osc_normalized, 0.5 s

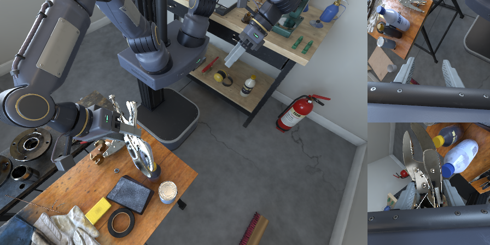R 349 -540 277, 34 52 -78, -65 -47 -60, 53. L 409 -132 313, -23 -54 -81, -40 81 -43, 52. Camera 579 -636 717, -28 44 -86, 77 63 7

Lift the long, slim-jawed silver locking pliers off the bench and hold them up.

[0.058, 0.575, 0.219, 0.433, 0.160, -0.311, 0.21, -0.196, -0.252, 0.228, -0.398, 0.249, 0.264, 0.32]
